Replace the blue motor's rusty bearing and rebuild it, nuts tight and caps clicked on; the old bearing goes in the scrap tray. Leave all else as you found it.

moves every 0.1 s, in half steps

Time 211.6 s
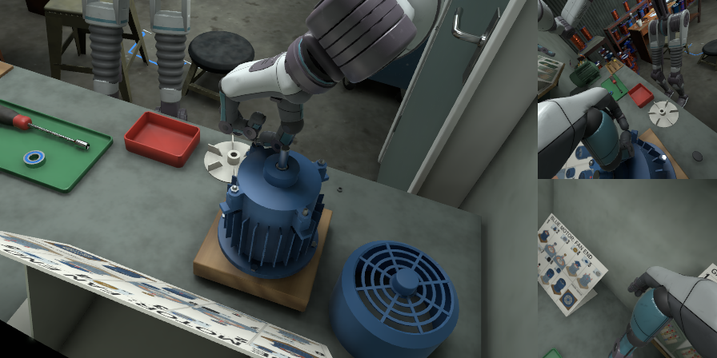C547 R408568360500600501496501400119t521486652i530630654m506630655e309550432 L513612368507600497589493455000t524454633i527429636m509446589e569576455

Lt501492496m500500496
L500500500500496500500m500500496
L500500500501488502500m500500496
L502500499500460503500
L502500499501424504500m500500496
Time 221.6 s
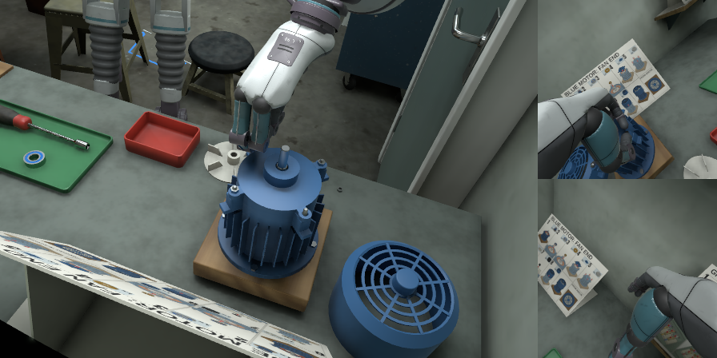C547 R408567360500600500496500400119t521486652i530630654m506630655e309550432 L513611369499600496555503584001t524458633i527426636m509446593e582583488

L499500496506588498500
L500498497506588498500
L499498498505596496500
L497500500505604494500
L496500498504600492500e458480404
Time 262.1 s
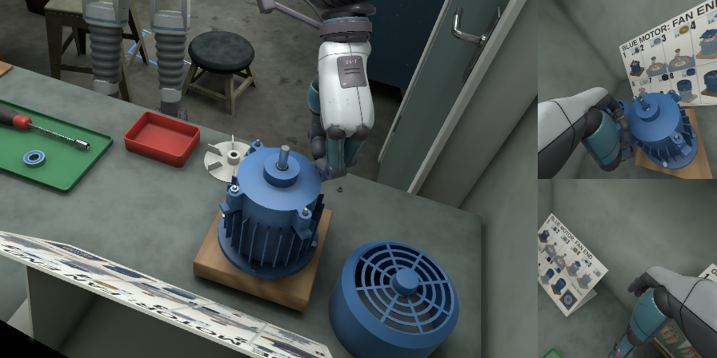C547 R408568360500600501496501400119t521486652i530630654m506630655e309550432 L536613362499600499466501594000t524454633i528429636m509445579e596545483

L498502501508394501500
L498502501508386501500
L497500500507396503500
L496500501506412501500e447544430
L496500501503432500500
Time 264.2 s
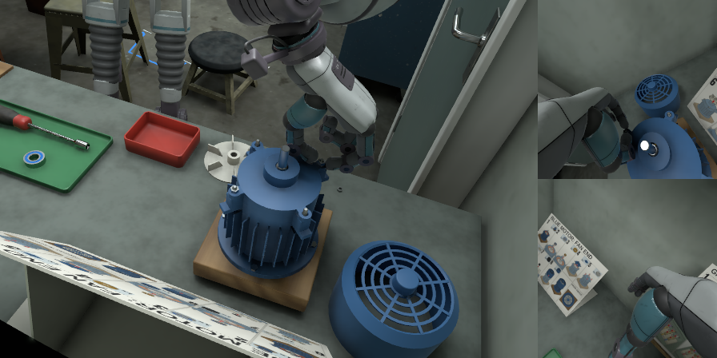C547 R408568360500600501496501400119t521486652i530630654m506630655e309550432 L535613362493600501401493515002t524458633i528425635m509446582e579562459

L500500500499516498500m500501509
L502496499499548498500m500500507
L502492499498582497500e550454555
L504492502495604494500e562440579
L502496503492614496500e561440592
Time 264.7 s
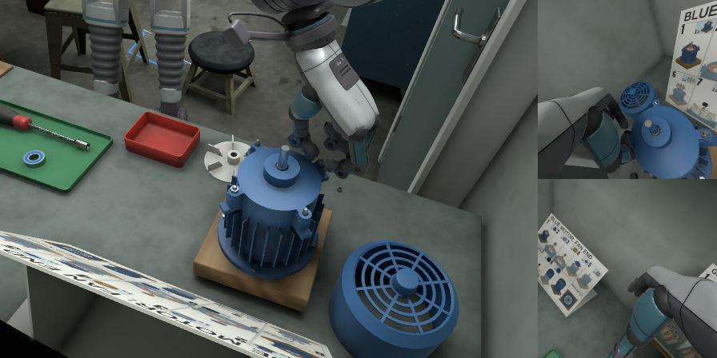C547 R408568360500600501496501400119t521486652i530630654m506630655e309550432 L535612362498600503424497565002t524458633i527425635m509446592e587554469

L502500503492612499500
L502502503490604500500m499500501
L502498499490590503500
L502500499492574506500m500500501e522454541
L502500499495564506500
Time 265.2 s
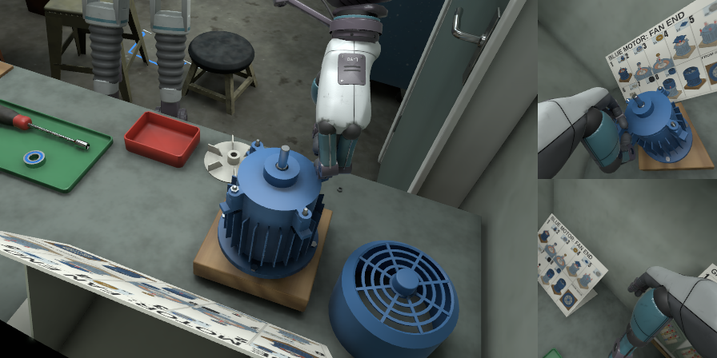C547 R408568360500600501496501400119t521486652i530630654m506630655e309550432 L535613362501600497504503600002t524458633i527425635m508446593e597541486

L502498499494560505500
L503500500496558505500
L502502499498554504500
L502502496498554504500
L500504497498550504500
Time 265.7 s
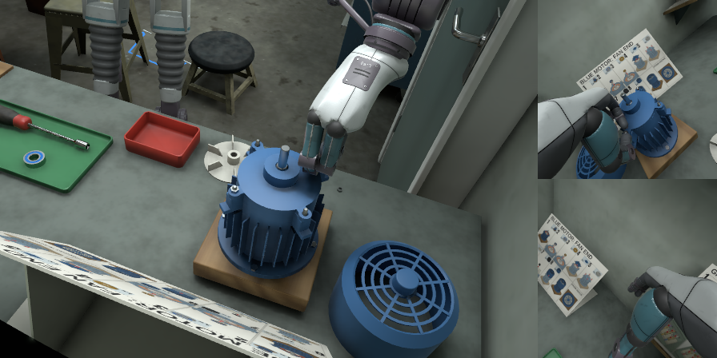C547 R408568360500600501496501400119t521486652i530630654m506630655e309550432 L536613362497600494554506584002t524458633i527425635m509446593e598539487

L500504497498544504500
L499504498500530503500
L497504500501514502500
hold
hold
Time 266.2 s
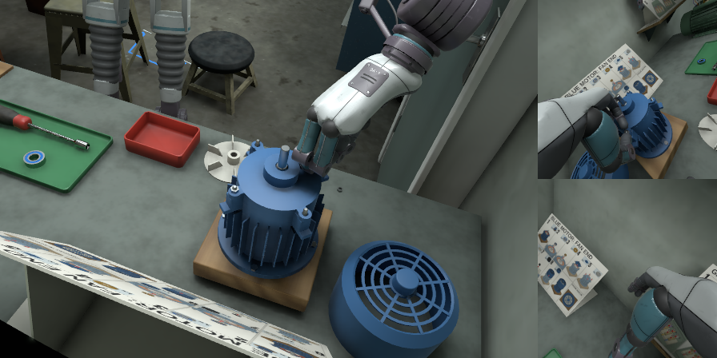C547 R408568360500600501496501400119t521486652i530630654m506630655e309550432 L536613361494600494571509570001t524458633i527426635m509446593e597541485

Lt500498500i500501500
Lt500495500i501505500
hold
Lt500496500i501504500
L498502501500500500500t500500499i500501500
Lt501496498i501503498m500500497
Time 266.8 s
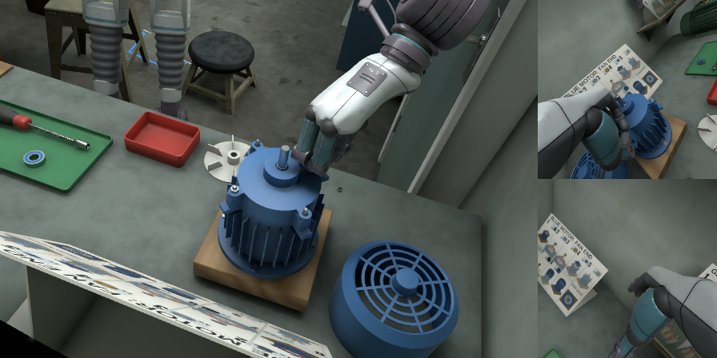C547 R408568360500600501496501400119t521486652i530630654m506630655e309550432 L536613361494600494571509570000t524455634i527430636m509446593e597541485

Lt501493496i501506496m500501496
Lt501492496i501507496
Lt501491496i501508496m500500496
Lm500500496
Lm500500496
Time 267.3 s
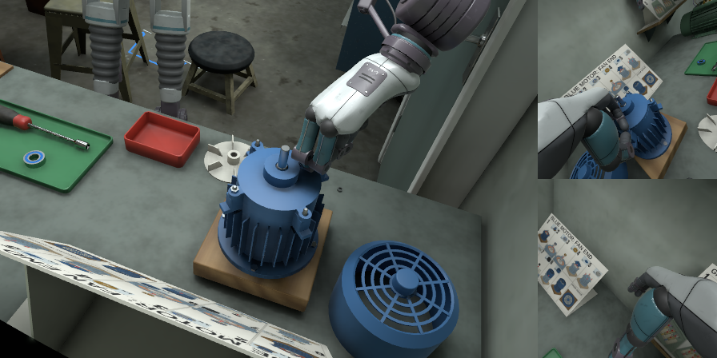C547 R408568360500600501496501400119t521486652i530630654m506630655e309550432 L535613361494600494571509570000t524455633i527430635m509446587e597541485

L500502500502494499500m500500496
L500502500502484499500
L500502500502468499500m500500496
L500502500502454499500
L501502502500450497500m500499497
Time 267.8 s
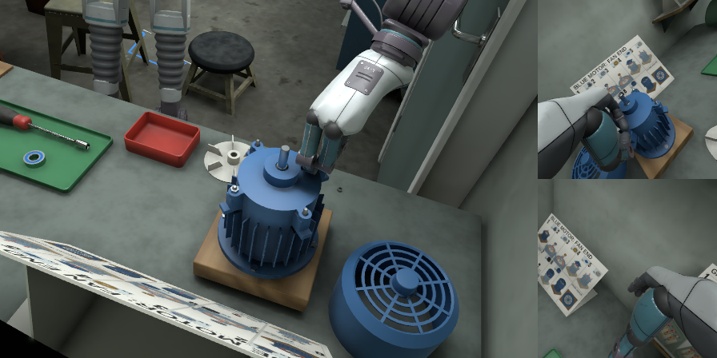C547 R408568360500600501496501400119t521486652i530630654m506630655e309550432 L535613362496600494554507584000t523455633i527430635m509446581e598540487

L501502502502448499500
L501502502503444498500
L498502501503442498500t503492496m500499498
L498502501502440499500
L500502500503436500500
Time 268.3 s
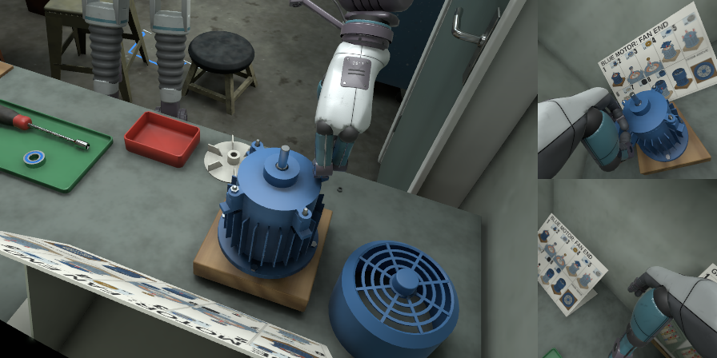C547 R408568360500600501496501400119t521486652i530630654m506630655e309550432 L536613362499600496506504600000t523454633i527430635m509445579e598541487

L498502501507422500500
L498502501507408500500e471540442
L498502501508396501500
L497500500510388503500
L496500501507394503500e442556413
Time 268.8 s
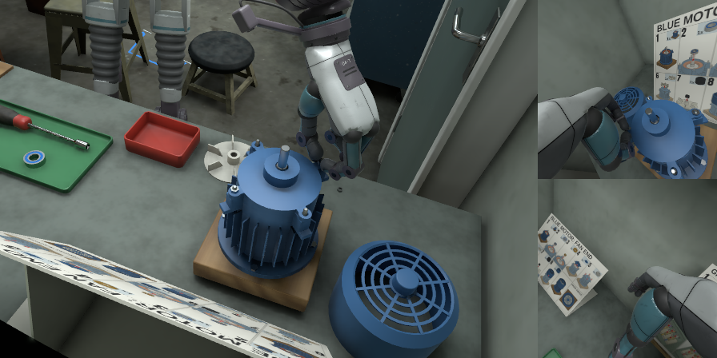C547 R408568360500600501496501400119t521486652i530630654m506630655e309550432 L536613362496600502427496568000t524454633i527430635m509444578e589552471

L496500501506408501500
L496500501506428501500
L496500501503450500500
L496500501502472499500
L496500501502488499500
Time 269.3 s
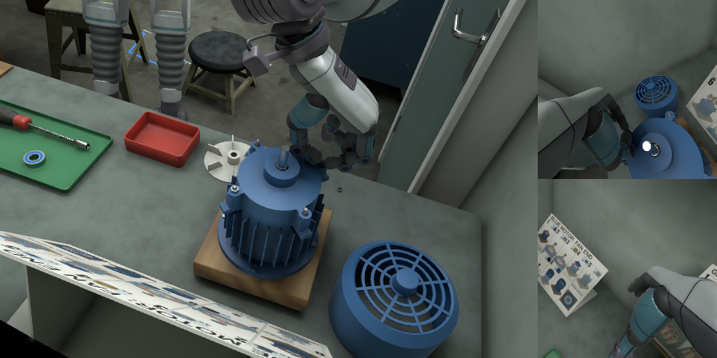C547 R408568360500600501496501400119t521486652i530630654m506630655e309550432 L536613362493600501402493517000t525454633i527429635m509444578e579561459

hold
hold
Lt501495497i501506497
Lt500499499i500501499
Lt500501500i500499500
hold
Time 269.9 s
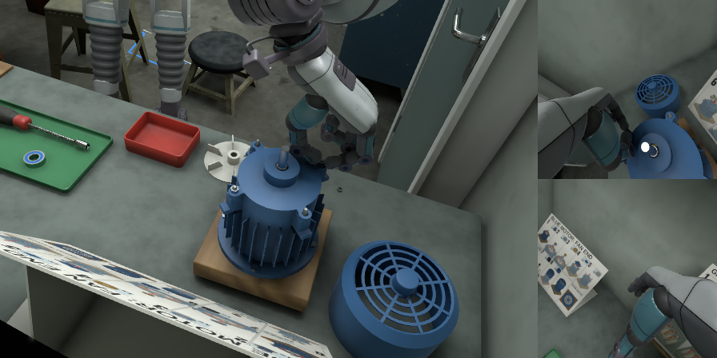C547 R408568360500600501496501400119t521486652i530630654m506630655e309550432 L535613362493600501401493515000t525454633i527428635m509444578e579561459

L497500500t500502500i500499500
Lt500502500
Lt500503500i500498500
hold
L500500500500502500500
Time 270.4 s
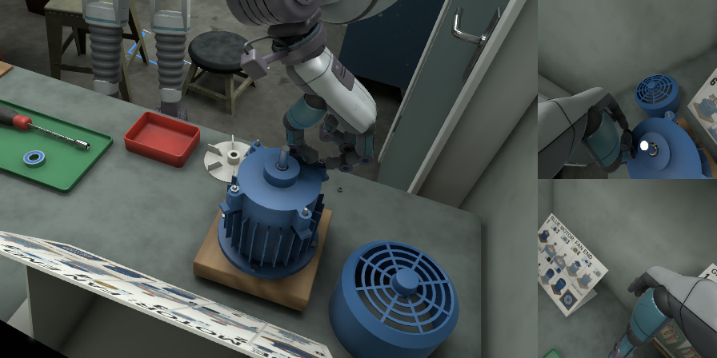C547 R408568360500600501496501400119t521486652i530630654m506630655e309550432 L535613362493600501401493515002t525457633i527426635m509444578e579561458

L500500500499508498500m500500501
L502498499499524498500m500501507e518482514
L502494499499558498500m500502509
L503492500496590495500m500502509
L504494502494608495500m500500507
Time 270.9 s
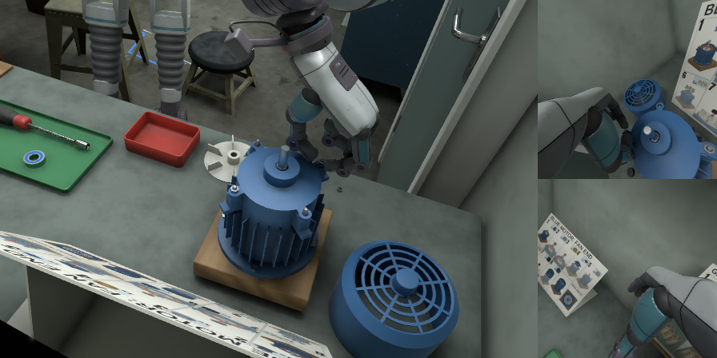C547 R408568360500600501496501400119t521486652i530630654m506630655e309550432 L535612362497600503415496553002t525458633i527425636m509447587e585555466

L502498503492614496500m500499505e562436593
L502498503490610500500m500499504
L501498502490602503500
L503500500491586504500
L502500499494570505500e519462536
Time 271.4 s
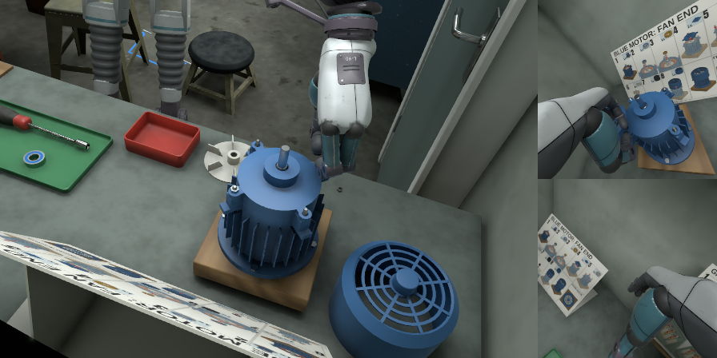C547 R408568360500600501496501400119t521486652i530630654m506630655e309550432 L535612362502600498495503600002t525458633i527425636m509446593e597542485

L502500499494560505500
L503498498494558505500
L503502500496556505500
L502502499498554504500
L502504499498552504500
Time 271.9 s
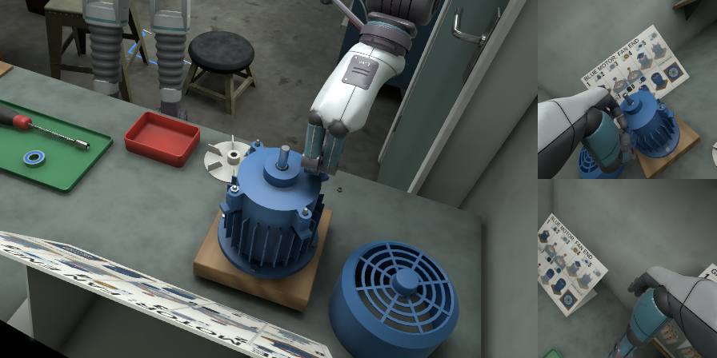C547 R408568360500600501496501400119t521486652i530630654m506630655e309550432 L536613362498600494547506588002t525458633i527425636m509446593e599538487

L500502497498548504500
L500504497498542504500
L499504498500528503500
hold
hold
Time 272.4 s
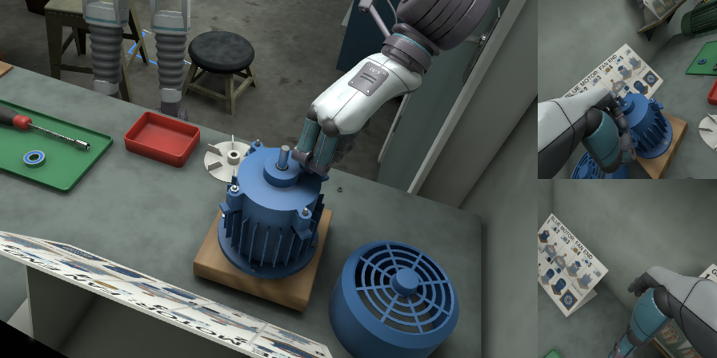C547 R408568360500600501496501400119t521486652i530630654m506630655e309550432 L536613361494600494571509570002t525458633i527426635m509446593e597541485

L496502501i500501500
Lt499496500i500504500
Lt500495500i501505500
Li501505500
Lt501500500i500500501
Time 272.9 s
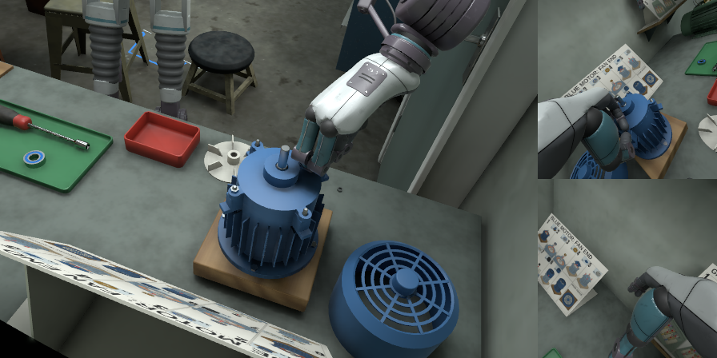C547 R408568360500600501496501400119t521486652i530630654m506630655e309550432 L535613361494600494571509570000t524455634i527430636m509446593e597541485

Lt500498498i500502498m500500499
Lt501495497i501505497m500500496
Lt501492496i502508496
Lm500500496
Li501508496m500500496
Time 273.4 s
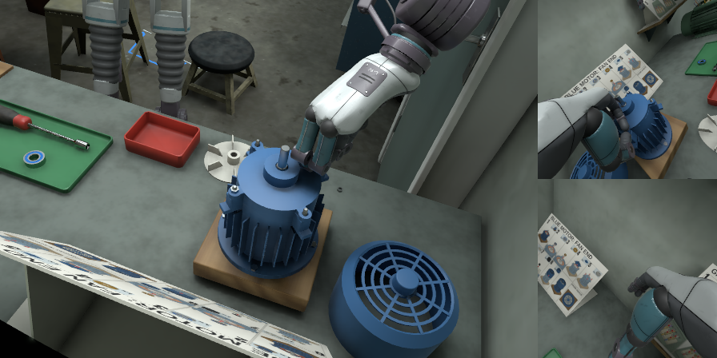C547 R408568360500600501496501400119t521486652i530630654m506630655e309550432 L535613361494600494571509570000t524455633i528430636m509446589e597541484

Lt501491496m500500496
L500502500502496499500m500500496
L500502500502490499500m500500496
L500502500502474499500
L501502502502458499500m500500496
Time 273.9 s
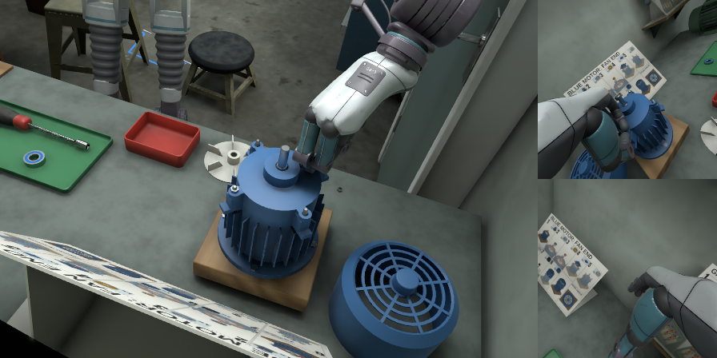C547 R408568360500600501496501400119t521486652i530630654m506630655e309550432 L535613361495600494564508576000t523455633i527430636m509446583e598540485

L501502502500450497500
L501502502500448497500
L501502502503446498500m500499498
L501502502504444499500
L501502502503442498500
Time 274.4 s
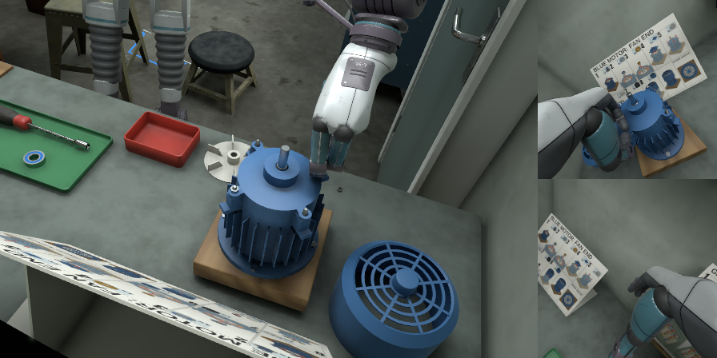C547 R408568360500600501496501400119t521486652i530630654m506630655e309550432 L535613362498600496521505598000t523455633i527430636m509445579e598539487

L501502502503440498500
L501502502504430499500
L498500501506414501500
L498500501508400501500e465544431
L498500501510390503500
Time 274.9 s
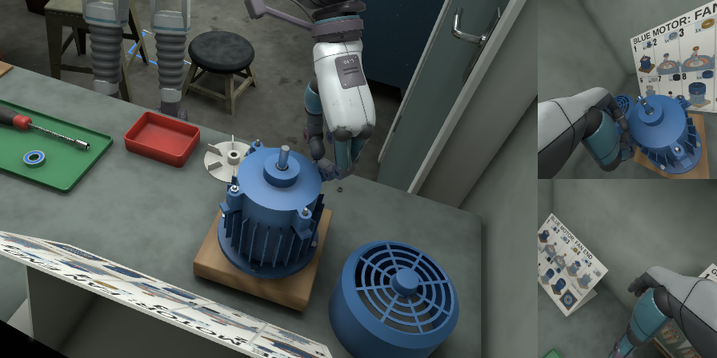C547 R408568360500600501496501400119t521486652i530630654m506630655e309550432 L536613362498600500450499587000t524454633i527429636m509445578e593547477

L498500501507390503500
L496500501507402503500
L496500501506420501500e450536435
L496500501503442500500
L496500501502462499500
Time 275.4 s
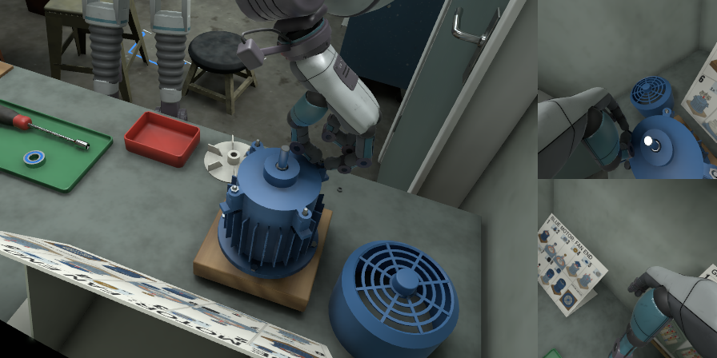C547 R408568360500600501496501400119t521486652i530630654m506630655e309550432 L535613362493600501403493523000t524454633i527429636m509445578e581558460

L496500501502482499500
hold
hold
Lt501496498i501506497
Lt500499500i500501500
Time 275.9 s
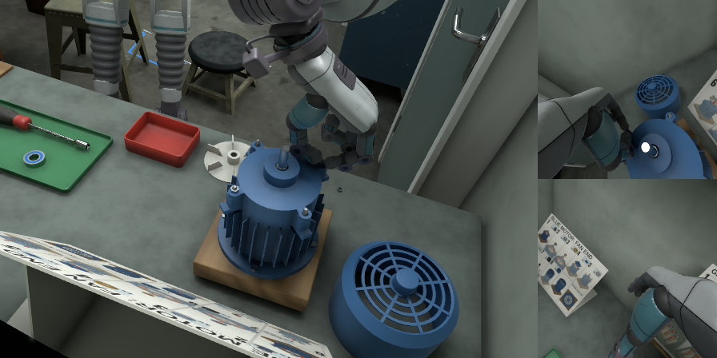C547 R408568360500600501496501400119t521486652i530630654m506630655e309550432 L535613362493600501401493515000t524454633i527429636m509445578e579559458

Lt500501500i500499500
hold
Lt500502500i500499500
Lt500502500i500499500
Lt500503500i500498500
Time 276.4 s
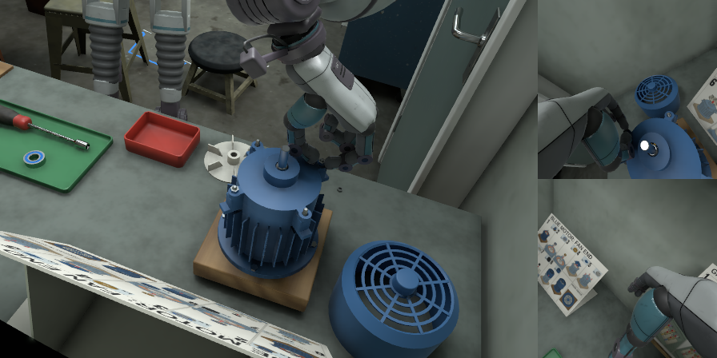C547 R408568360500600501496501400119t521486652i530630654m506630655e309550432 L535613362493600501401493515000t524456633i527427636m509445578e579559458

Li500498500
hold
hold
L500500500500502500500m500501506
L502500499500508500500i500500499m500501507
L503498500500526500500m500499509
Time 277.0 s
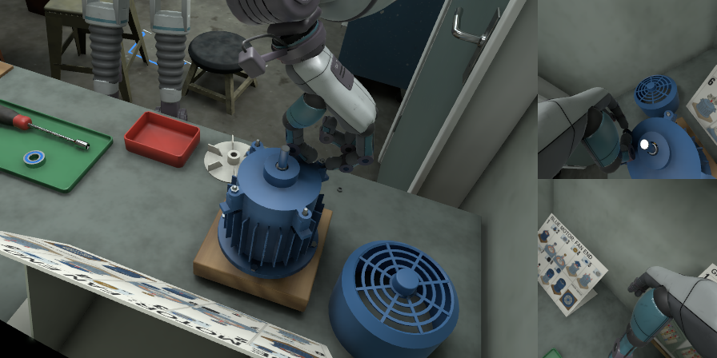C547 R408568360500600501496501400119t521486652i530630654m506630655e309550432 L535613362493600501402493518002t524458633i527425636m509446583e580559459

L503494500498562497500m500500508
L501492502496592495500m500500507e555452566
L502494503494610495500e561442584
L502498503492614496500i500501500
L502500503492608499500
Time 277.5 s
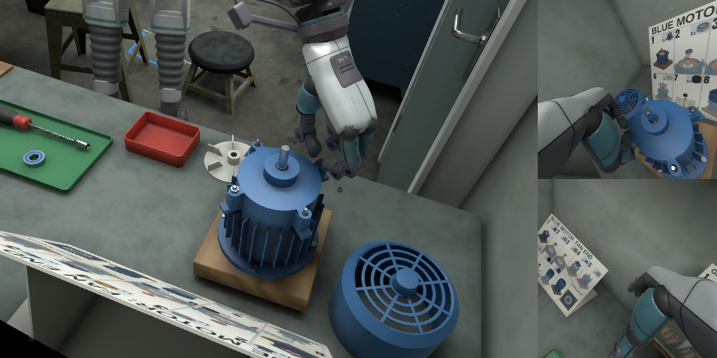C547 R408568360500600500496500400119t521486652i530630654m506630655e309550432 L535612362501600502447499585002t524458633i527425635m509445592e592548475

L501502502491600501500
L502498499491584504500
L502498499492568506500e520458538
L503500500495562506500
L504500499496560505500
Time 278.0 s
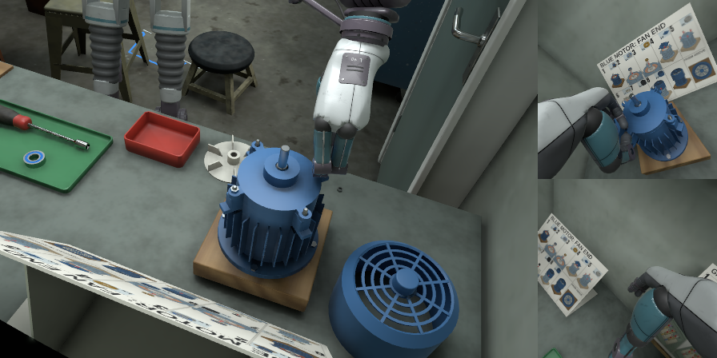C547 R408568360500600501496501400119t521486652i530630654m506630655e309550432 L535612362500600496519504598002t524458633i527426635m509445592e598538487

L502502499496556505500
L502504499496552505500
L502504499498552504500
L499504498498548504500
L499506498500540503500
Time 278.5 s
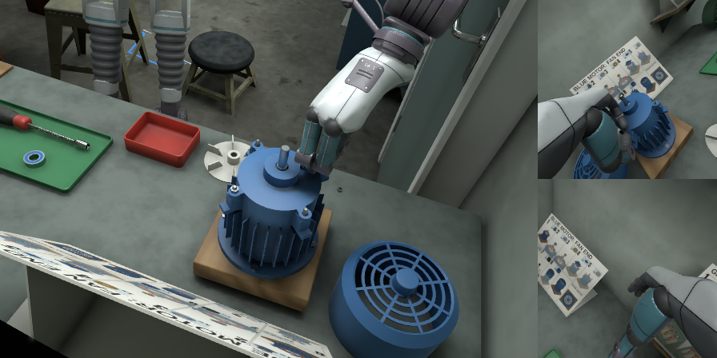C547 R408568360500600501496501400119t521486652i530630654m506630655e309550432 L535613362496600494563508577002t524458633i527426635m509445592e598539486

L500504500500524503500
L498502501501510502500
Li500499501
hold
L497502500t500499500i500500501
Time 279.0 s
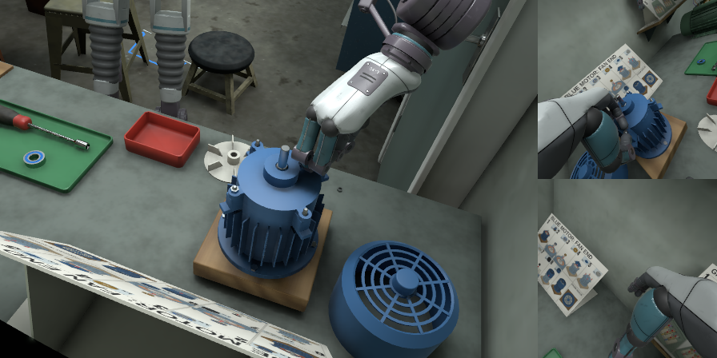C547 R408568360500600501496501400119t521486652i530630654m506630655e309550432 L536613362494600494571508570002t524458633i527427635m509445592e597540484

Lt500495500i500504500
Li500505500
Lt500495500i500505500
Lt500500499i500501499
Lt501497498i501503498m500500499
Lm500500497
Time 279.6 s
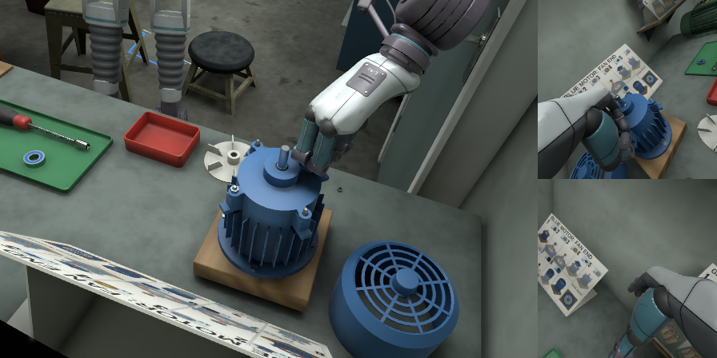C547 R408568360500600501496501400119t521486652i530630654m506630655e309550432 L535613361494600494571508570000t524455634i527430636m509445592e597540484

Lt501495498i501504498m500501496
Li501505498m500500496
L500500500500494500500t501495497m500500496
L500500500500488500500t501494497i501506497m500500496
L501502502500474497500m500500496
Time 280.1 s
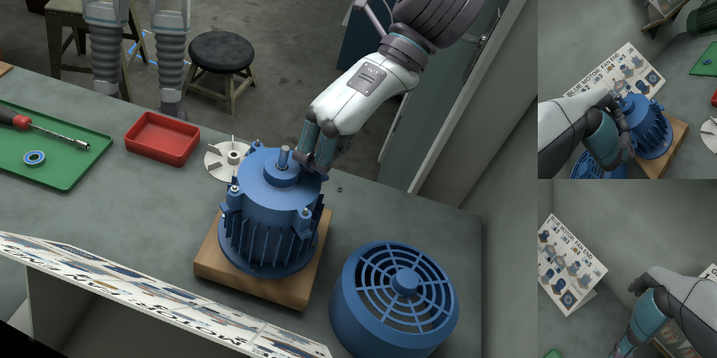C547 R408568360500600501496501400119t521486652i530630654m506630655e309550432 L535613361494600494566508574000t524455633i527430635m509446585e597540485

L501500502502458496500t501493497i501507497m500500496
L501500502503450498500
L500500503502448499500t501492496i501508496m500499497
L500500503502446499500
L500500503503442498500
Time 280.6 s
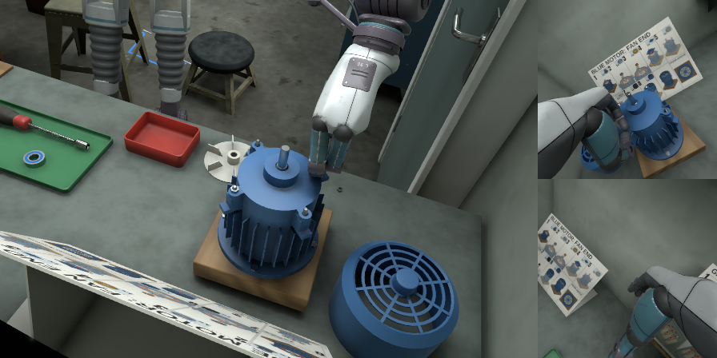C547 R408568360500600501496501400119t521486652i530630654m506630655e309550432 L535613362498600495525505597000t524454634i527430636m509444581e599538488

L500500503503442498500t502491496m500500498
L500500503503442498500
L500500503506428498500
L498500501507412500500
L498500501508400501500e463544428
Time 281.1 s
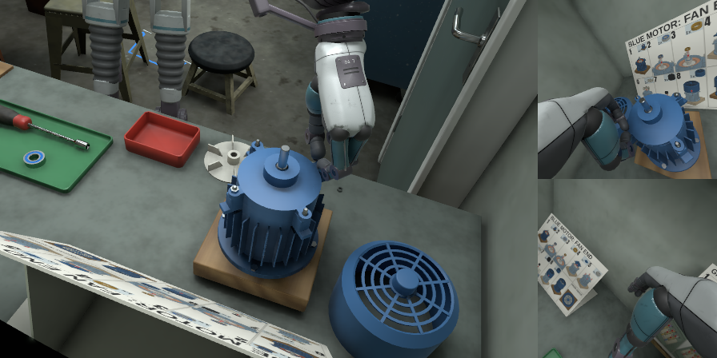C547 R408568360500600501496501400119t521486652i530630654m506630655e309550432 L536613362499600499457500590000t524454634i527429636m509445579e595545481

L498500501510390503500
L498500501508390504500
L496500501507404503500e446546421
L496498501506422501500
L496498501504444499500
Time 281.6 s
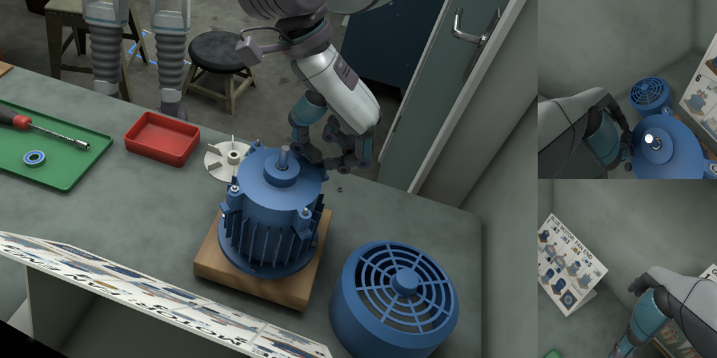C547 R408568360500600501496501400119t521486652i530630654m506630655e309550432 L535613362493600501404493526000t524454634i527429636m509445579e583556462

L496498501503466500500
L496500501502484499500
hold
hold
Lt501494496i502508496
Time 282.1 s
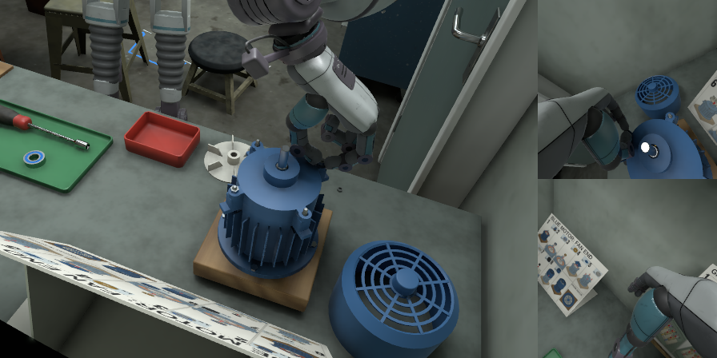C547 R408568360500600501496501400119t521486652i530630654m506630655e309550432 L535613362493600501401493515000t524454634i527429636m509445579e580559458

Lt500498499i500503499
Lt500501500i500499500
hold
Lt500502500i500499500
Lt500502500i500499500
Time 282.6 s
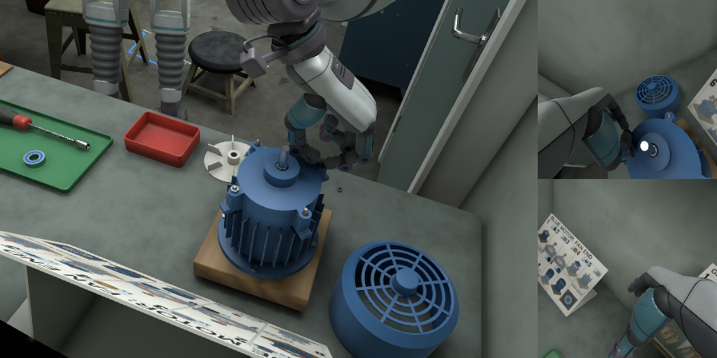C547 R408568360500600501496501400119t521486652i530630654m506630655e309550432 L535613362494600501401493515000t524455634i527427636m509445579e579559458

Lt500503500i500497500
Lt500503500i499497499
Li499497500
Li500499500m500501503
Li500501500m500500507
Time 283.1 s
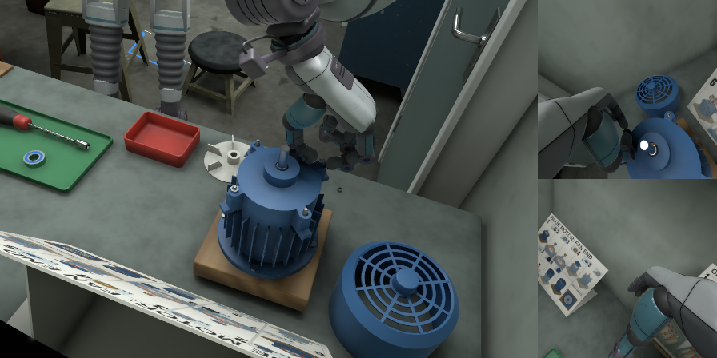C547 R408568360500600501496501400119t521486652i530630654m506630655e309550432 L535613362493600501401493515003t524458634i526424636m509445580e579559458

L500500500500506500500m500500507
L502498499500516500500t500500499m500500508
L503496500499548498500m499500507
L503492500498582497500e549454558
L502492503495604496500e561442577
